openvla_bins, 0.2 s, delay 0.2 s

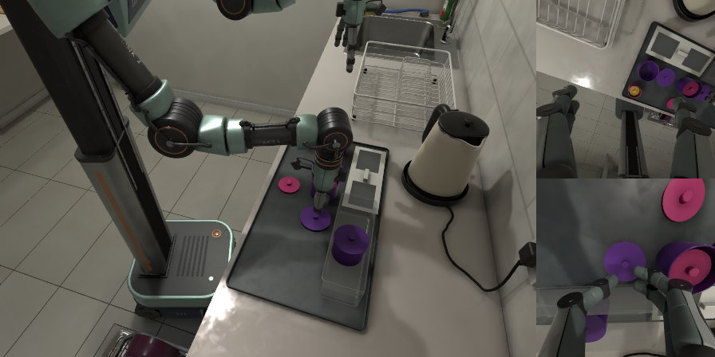R 132 63 837, 0 68 73, 31 -69 65, 20, tips 0 -19 146, 12 19 147, -12 18 147. L 216 -351 928, 0 68 73, 0 73 -68, 126, tips 0 75 145, 12 -74 147, -12 -74 147. Base. Camera 726, 0 -69 -73

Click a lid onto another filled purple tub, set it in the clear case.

127 128 128 128 128 128 41 128 128 128 128 128 128 128 128 128 128 128 128 128 128 128 255 128 128 128 128 128 128 128 128 128 128 128 128
